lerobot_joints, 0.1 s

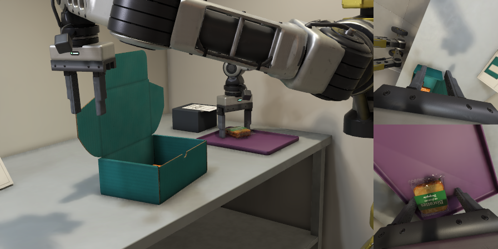R joints 92 51 -115 61 103 -70 33, 525 -426 18, 0 0 -100, 43 90 0, 91. L joints 116 52 -106 86 108 -93 -47, 486 289 231, 2 -7 -100, 99 17 1, 44. Torso joints 347. Base. Camera -148 971 406, 51 -83 -23, -86 -52 -3
{"right_j1.pos": 92.1, "right_j2.pos": 50.8, "right_j3.pos": -115.2, "right_j4.pos": 60.7, "right_j5.pos": 103.4, "right_j6.pos": -70.3, "right_j7.pos": 32.9, "right_grip.pos": 83, "left_j1.pos": 115.9, "left_j2.pos": 51.5, "left_j3.pos": -105.7, "left_j4.pos": 86.1, "left_j5.pos": 108.1, "left_j6.pos": -93.2, "left_j7.pos": -46.8, "left_grip.pos": 40, "t1.pos": 347.0, "forward.pos": 0.0, "left.pos": 0.0, "turn_left.pos": 0.0}

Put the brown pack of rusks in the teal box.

{"right_j1.pos": 92.1, "right_j2.pos": 50.8, "right_j3.pos": -115.2, "right_j4.pos": 60.7, "right_j5.pos": 103.4, "right_j6.pos": -70.3, "right_j7.pos": 32.9, "right_grip.pos": 80, "left_j1.pos": 115.9, "left_j2.pos": 51.5, "left_j3.pos": -105.7, "left_j4.pos": 86.1, "left_j5.pos": 108.1, "left_j6.pos": -93.2, "left_j7.pos": -46.8, "left_grip.pos": 40, "t1.pos": 347.0, "forward.pos": 0.1, "left.pos": 0.0, "turn_left.pos": 0.0}
